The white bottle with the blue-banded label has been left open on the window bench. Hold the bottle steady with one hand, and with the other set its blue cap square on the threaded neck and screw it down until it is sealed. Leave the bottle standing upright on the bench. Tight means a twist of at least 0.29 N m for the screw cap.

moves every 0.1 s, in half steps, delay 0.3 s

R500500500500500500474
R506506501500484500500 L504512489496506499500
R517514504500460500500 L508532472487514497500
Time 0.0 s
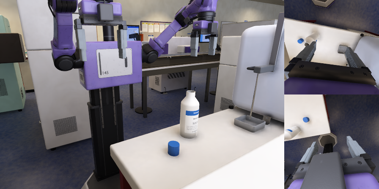C518 R478510366500600500413500451094e430460435 L567515438500600500587500549094e565467521

R534526507500428500500 L511556459475516499500
R547538508500400500500 L508576451466514505500
R557544510500380500500 L500584455460506515500
R560548513500370500500 L492586463461496525500e557570536
R562548513500366500500 L486580472465484534500e554574541
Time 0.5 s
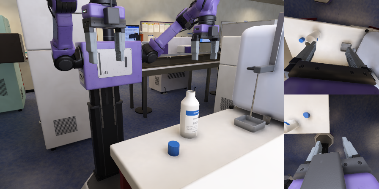C518 R482513367500600500432500426068e430461433 L568522433500600490590504543094e569472522

R560548513500366500500 L481574480469474544500
R562550513500366500500 L478568484474466551500
R562550511500366498500 L477564489480458558500
R562550513500366498500e531536481 L475560491487452562500
R560550511500366498500 L476556493492448567500
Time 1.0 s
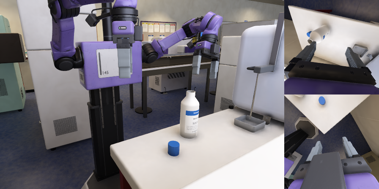C518 R494523369499600500517500401068e433467427 L566538427480592466581535547094e579485529

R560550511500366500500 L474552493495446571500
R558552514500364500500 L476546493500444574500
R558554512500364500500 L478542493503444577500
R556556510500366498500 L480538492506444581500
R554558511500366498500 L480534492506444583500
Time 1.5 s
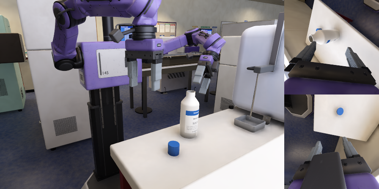C518 R506533372500600500589500455068e440475423 L561549425457575449536566566094e583497536

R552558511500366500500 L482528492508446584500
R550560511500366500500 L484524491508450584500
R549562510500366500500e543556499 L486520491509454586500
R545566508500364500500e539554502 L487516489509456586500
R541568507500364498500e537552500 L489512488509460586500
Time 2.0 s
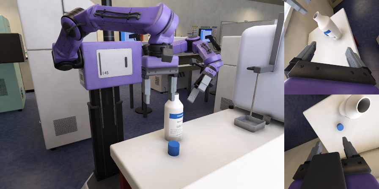C518 R516543374500600500593500536068e446484421 L557555423445551434477567571094e585505540

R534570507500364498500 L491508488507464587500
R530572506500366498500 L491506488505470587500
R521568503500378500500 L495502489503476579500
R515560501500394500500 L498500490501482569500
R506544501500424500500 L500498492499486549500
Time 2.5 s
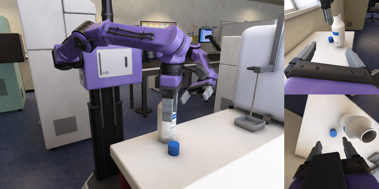C518 R525558376500600500517500598068e454497420 L554558421444518419424528558094e586517543

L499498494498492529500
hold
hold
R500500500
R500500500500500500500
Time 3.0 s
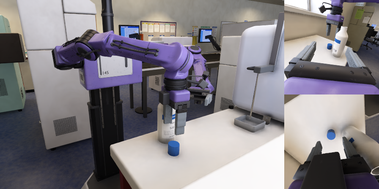C518 R527566376500600500468500595068e456502420 L554558419449500414414501551094e586521542

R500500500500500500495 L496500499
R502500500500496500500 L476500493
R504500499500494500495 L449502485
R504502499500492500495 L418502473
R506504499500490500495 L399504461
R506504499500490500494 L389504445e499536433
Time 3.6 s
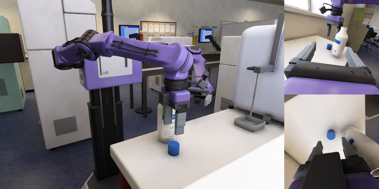C518 R527566376500600500466500594061e456503420 L552558418449500414414500551094e586522541

R506504501500488500500 L394504427502500500495e494548417
R506502501500490500500 L406502410e489548402
R506502499500492500500 L421500403500500500495
L437500411500500500495
R502500500 L453500428500500500496
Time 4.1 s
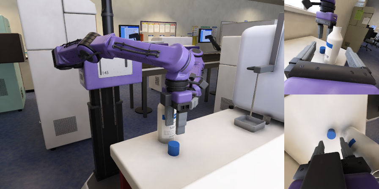C518 R528567376500600500461500592052e458505421 L535559410449500414414500551092e587526531

R500500502 L474500455
hold
hold
L500498498500500500495
hold
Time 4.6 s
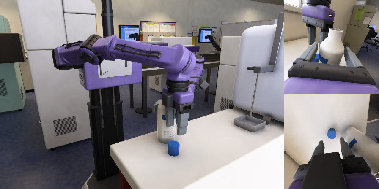C518 R529567376500600500457500590052e459506422 L522559393449500414414500551083e583533513

L500500500500500500495
L500500500
L500500500500500500495
hold
L500500500500500500495
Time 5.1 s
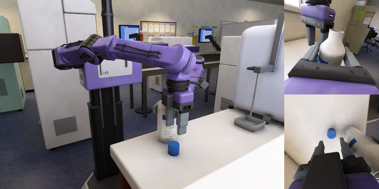C518 R529567376500600500457500591052e459506422 L522559393449500414414500551073e583533513

hold
L500500500500500500495
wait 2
L500492502
R500504500 L503484505
R500520500 L510478518
R500542502 L515476531
R498568502 L519488541
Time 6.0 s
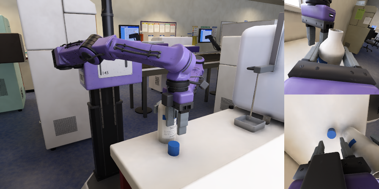C518 R529567376500600500457500591052e459506422 L522559393449500414414500551069e583533513

R498584502 L521500540
R500586500 L515512531
R500574500500500500495 L508516519
R500548500 L502512508
R498524500500500500495
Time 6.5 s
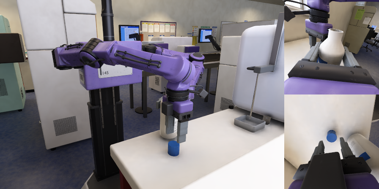C518 R529578376500600500458500591052e459513421 L526557399449501414414500551069e585530520

hold
R498500500500500500495
hold
R500500500500500500495
hold
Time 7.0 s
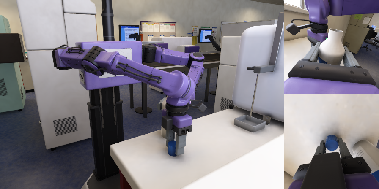C518 R529586376500600500458500591038e460517422 L527559400449500414414500551069e585531521

R500496502500500500495
R500482502
R500460502498496500500
R499426504496480501500
R498396509495462503500
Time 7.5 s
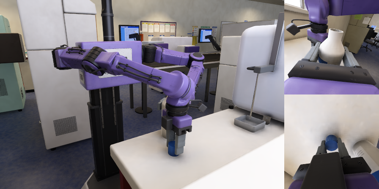C518 R529586376500600500458500591037e460517422 L527559400449500414414500551069e585531521

R498374521495444505500
R499362531493432508500
R501360541494424510500e490404527
R500360547492422512500e493410534 L500500502500500500504
R501360551494420511500e497418542
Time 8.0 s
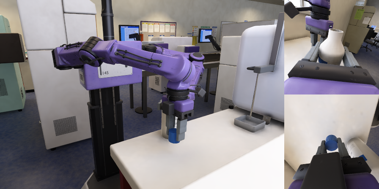C518 R529569378498600497439501580037e457503422 L527559400449500414414500551069e585531521

R500362555495422513500
R502366563495420515500
R504382573495422515500
R505426587498422517500
R505478595498428517500
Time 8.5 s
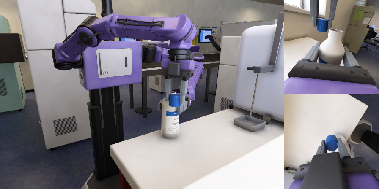C518 R529544386495599491409499542037e456488427 L527559400449500414414500551069e585531521

R503524577499444513500
R503546549500466508500
R501540522501484504500
hold
R500510502500498500500
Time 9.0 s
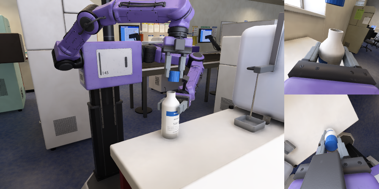C518 R530531402491598484401489492037e455478435 L527559401449500414414500551069e585531521

hold
hold
hold
R498514509
R497526515
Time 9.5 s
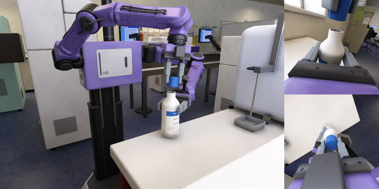C518 R530536405490598483402488485037e454478434 L527559401449500414414500551069e585531521

R498532517
R500528508
R498518500
R497510495
R496504493
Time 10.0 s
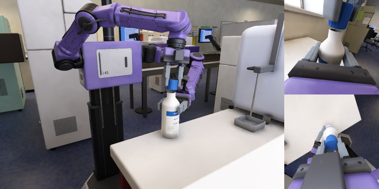C518 R530540407490598483402488485037e454478434 L527559401449500414414500551069e585531521

R494504493502500500500
R497506495507500496500
R497508497514500491500
R497510497518500488500
R497510497520500487500
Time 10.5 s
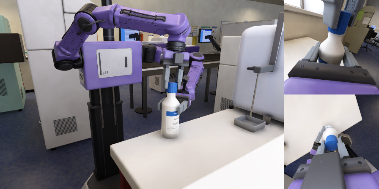C518 R530542406491598484402488485037e453478433 L527559401449500414414500551069e585531521

hold
R500506498
hold
hold
R500506500505500497504
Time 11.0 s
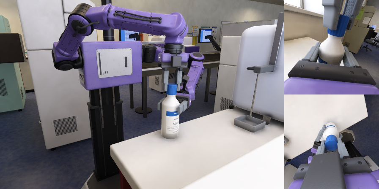C518 R529543406497600495401497484037e450479427 L527559401449500414414500551069e585531521

R500512500509508494500e494502491
R500512500509546494500
R502508500505590495500
R502504500502626498500
R504506499500644500500 L500500500
R503506497500650500500e507494515
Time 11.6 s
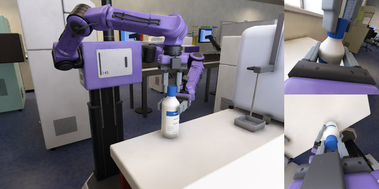C518 R529544406500600500400500496037e449480426 L527559401449500414414500551069e585531521

R502506498500652500500
R500506498500652498500
R500506498500652498500e506488517
R500506498500652500500
R500506498500652500500
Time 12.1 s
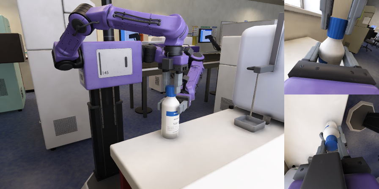C518 R530545406500600500432500574037e450479428 L527559401449500414414500551068e585531521

R500506498500652500500
R498506498500652500500
R498506498500652500500
R496506501500652500500e502494508
R496506501500652500500e500496502
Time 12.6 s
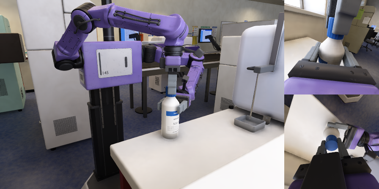C518 R530545405500600500529500596037e451477431 L527559401449500414414501551068e585531521

R496506501500652502500
R497506503500652502500e497500497 L500500498
R497506503500652502500
R497506505500654502500e497500497
R497506505500654500500
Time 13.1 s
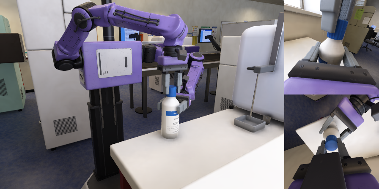C518 R530545404501600500597499523037e451476433 L527559401449500414414500551068e585531521

R497506505500652500500e498500498
R499506504500652500500
R499506506500652502500e499504496
R501506506502644500500
R501506504502608500500
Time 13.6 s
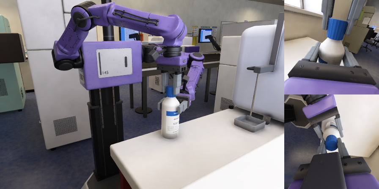C518 R529545405501600500569499427037e451475433 L527559401449500414414500551068e585531521

hold
hold
hold
hold
hold
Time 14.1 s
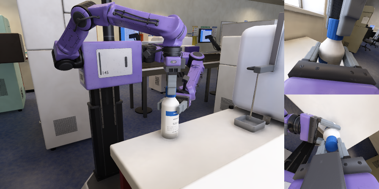C518 R529545405501600499492499400037e451475433 L526559401447500415415500553068e585529520

R500504500500506500525 L503502497500494500526
hold
R500502500
L502500500
R498486500500500500500 L506498507
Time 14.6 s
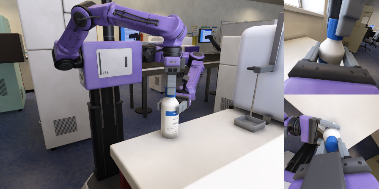C518 R529546405500600500489500401062e451475433 L526559401448500415415500552092e585530520

R500462500500494500500 L513496522
R493436504500488500500 L526496541
R480416513500482500500 L539492563
R459418526500478500500 L546490580
R433432539500476500500 L550488587
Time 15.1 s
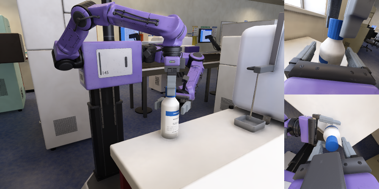C518 R529543405500600500489500401061e450474434 L528559402449500414414500551094e586530524

R414452548500476502500 L547490582
R407464549500478502500 L538492567
R414474546500480502500 L526494545
R431480538500484502500 L514498526
R453488527502488502500
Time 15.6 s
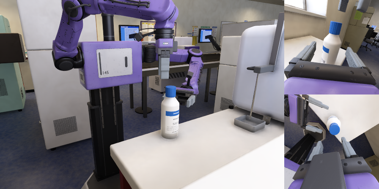C518 R519529411501600499504499400061e437462436 L537557418450500414414500550094e586524541

R474494514
hold
hold
R498500500500500500500
hold
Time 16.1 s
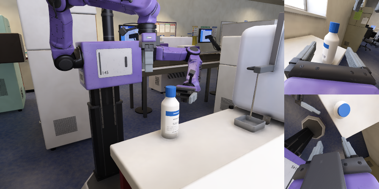C518 R507526417500600500513500401061e427457437 L539557422449500414414500551094e586523544

hold
R500500500
hold
hold
hold
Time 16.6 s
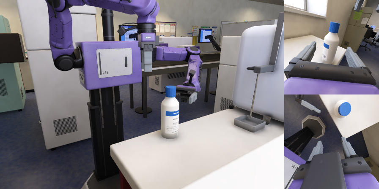C518 R507526417500600500514500401061e426457437 L539557422449500414414500551094e586523544

hold
hold
hold
hold
hold
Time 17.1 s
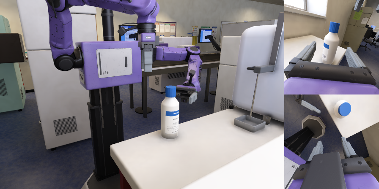C518 R507526417500600500514500401061e427457437 L539557422449500414414500551094e586523544

hold
hold
hold
hold
hold
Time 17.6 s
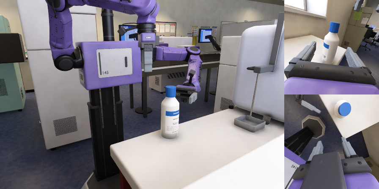C518 R507526417500600500513500401061e427457437 L539557422449500414414500551094e586523544

done
